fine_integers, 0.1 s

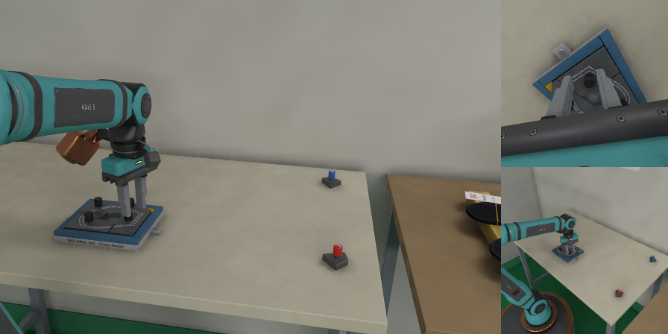R 397 51 70, 0 0 -100, -98 20 0, 34. Camera -350 -476 535, 87 31 -38, 35 -94 3
39730,5133,6982,-19826,24362,-51,3370

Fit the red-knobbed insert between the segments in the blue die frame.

40522,-670,7798,-16364,26823,-45,4626
